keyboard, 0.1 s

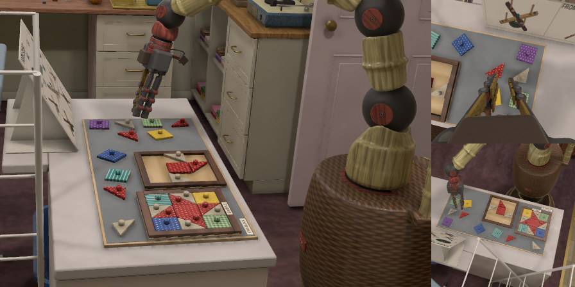R -159 711 1895, -26 96 -15, -47 1 88, 26. Camera 795, 3 39 92, 100 -8 0

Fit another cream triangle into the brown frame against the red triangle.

> a9 f2 w13
